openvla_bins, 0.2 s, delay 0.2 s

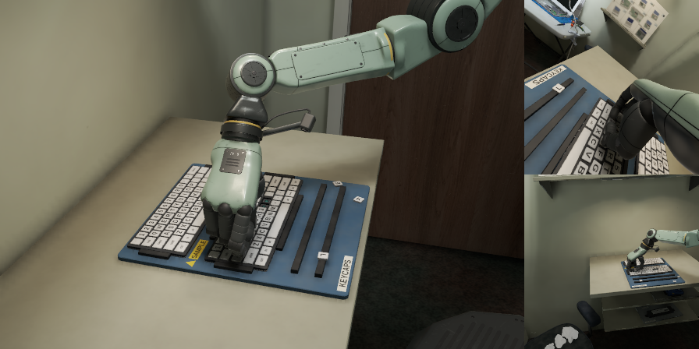R -31 113 886, 0 88 48, -24 46 -85, 2, tips 22 40 129, 25 69 131, 8 54 76, -13 52 68. Base. Camera 537, 0 -88 -47

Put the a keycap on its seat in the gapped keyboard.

128 129 128 128 128 128 1 127 124 130 127 131 129 128 128 128 128 128 128 128 128 128
